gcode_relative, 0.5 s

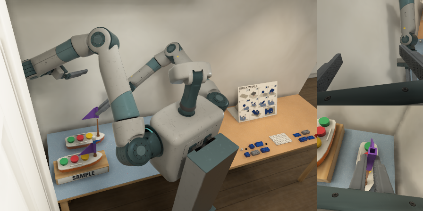R 670 57 250, 25 71 -66, 94 -33 0, 14. L 668 161 639, 31 -91 -27, -90 -18 -41, 128. Camera -400 641 1317, 54 -56 -63, -65 -75 11

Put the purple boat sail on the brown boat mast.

T1 G91 G1 X-0.2 Y-0.6 Z-0.7 A0.0 B0.0 C0.0 S6.8
T2 G91 G1 X-0.6 Y-0.4 Z0.3
